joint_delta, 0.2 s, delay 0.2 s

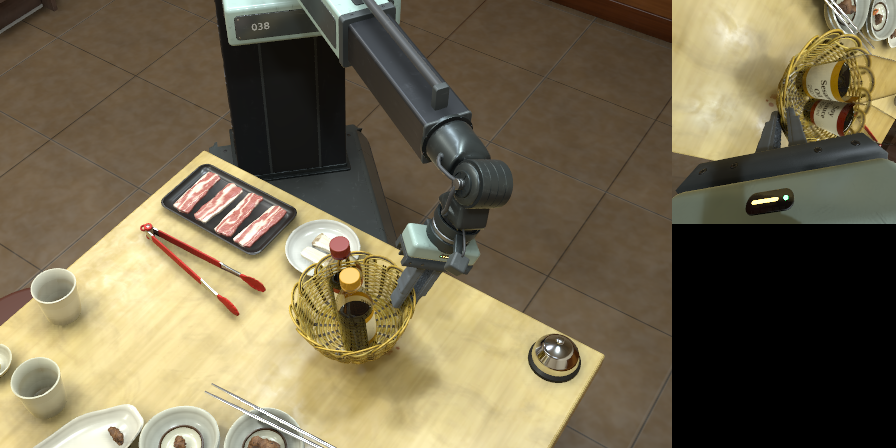R joints -14 247 -22 -95 13, 796 83 125, 0 -39 -92, -1 -92 39, 12. Torso joints 581. Camera 1595 -144 1220, -66 10 -74, 17 99 -2

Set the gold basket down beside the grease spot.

R485508497494513488
